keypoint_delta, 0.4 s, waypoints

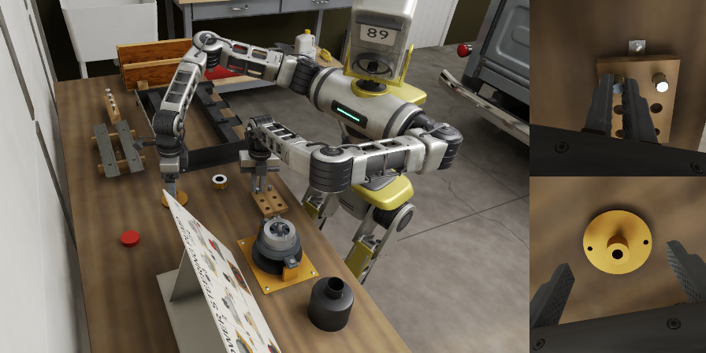R -213 772 899, 0 100 0, -11 0 99, 89. L 27 789 932, 0 100 0, 99 0 15, 10. Base. Camera 828, 4 63 78, 100 -6 0

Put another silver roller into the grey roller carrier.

R499500500501500500500500500 L500450470494500504506500496 B499500500
